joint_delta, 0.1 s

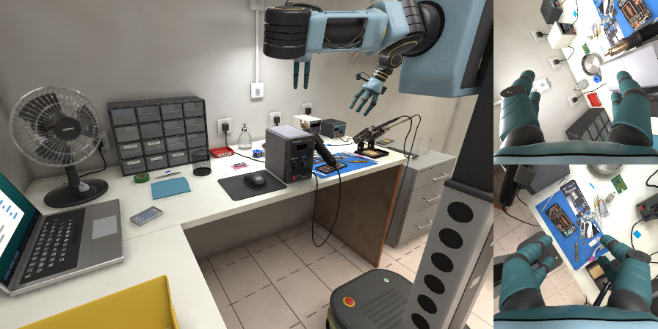R joints 71 57 -83 129 70 -64 104, 409 -92 1005, 22 36 -90, 85 -53 -1, 67, tips 19 -41 131, 19 43 132, -19 43 132, -19 -43 132. L joints 61 83 -48 135 -94 59 -164, 456 199 1168, 55 -42 -72, -58 44 -69, 112, tips 19 66 131, 19 -66 131, -19 -66 131, -19 66 131. Torso joints 784. Base. Camera -353 844 1214, 82 -41 -39, -46 -89 -2

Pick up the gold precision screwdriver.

R475483477476466507499481t500511500i500489500m500489500r500511500 Li500500500m500500500 B500500500
